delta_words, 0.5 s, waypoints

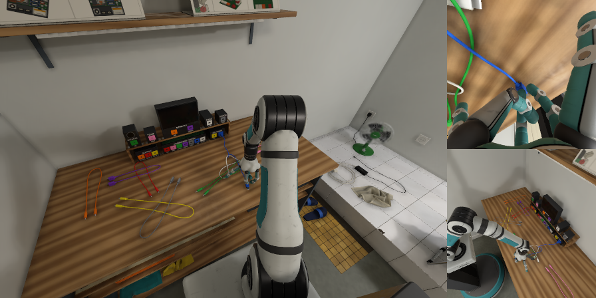R 135 757 573, 3 99 -16, 20 -16 -97, 26, tips 0 28 100, 112 -36 130, 10 14 146, -10 14 146, -112 -36 129. Base. Camera 783, 0 68 73, 100 0 0

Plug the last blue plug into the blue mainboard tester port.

R down 1 near 1 tipaway 0 open 15t500500500i500500500m507509501r493509500l500500500 B500500500
